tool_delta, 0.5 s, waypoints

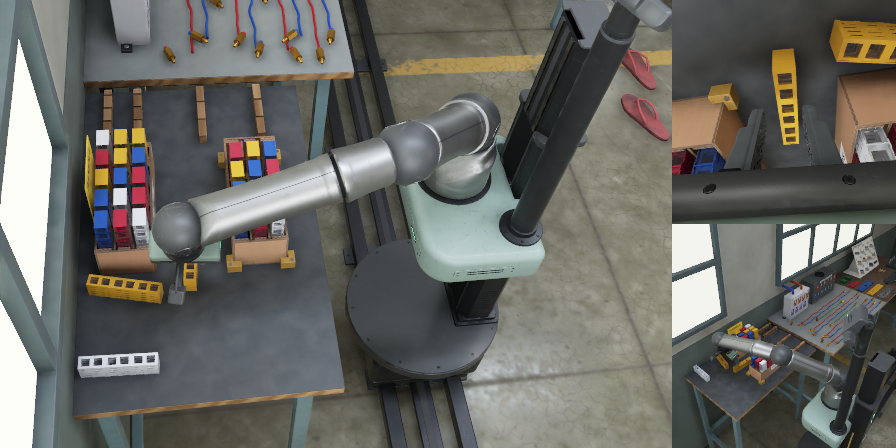R -144 1184 747, -2 93 37, -100 0 -6, 31. Base. Camera 2093, 8 81 57, 100 -9 0

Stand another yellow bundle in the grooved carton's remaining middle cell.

R513503513499493500500 B500500500
